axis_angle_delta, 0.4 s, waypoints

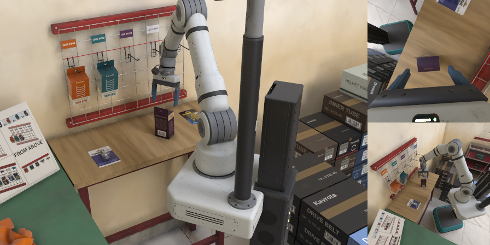R 425 -354 169, 1 21 -98, 100 -9 -1, 99. Camera -337 1201 1018, 35 -80 -48, -92 -39 -1

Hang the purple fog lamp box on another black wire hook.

position: 0.0 1.2 -6.3; rotation: -0.07 -0.18 0.98 0.1
